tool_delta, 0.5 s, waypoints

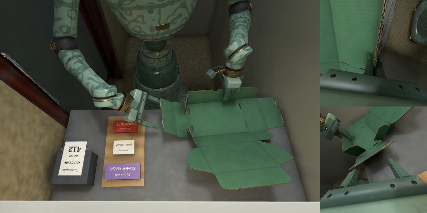R -24 677 295, 80 59 -7, -20 16 -97, 82. L 250 722 390, 0 95 -32, 0 32 95, 5. Base. Camera 1597, -2 90 44, 100 2 0

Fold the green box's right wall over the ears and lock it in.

R545561527518514525528 L500501501498501501495 B500500500
